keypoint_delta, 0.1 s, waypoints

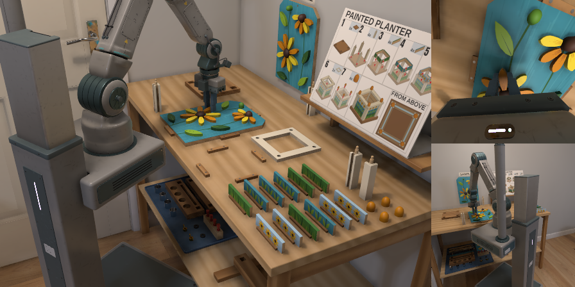R -24 703 1572, 1 100 0, 75 -1 -66, 19. Base. Camera 739, 0 48 88, 100 1 0

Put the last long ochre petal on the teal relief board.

R500508500515501487486501512 B500500500
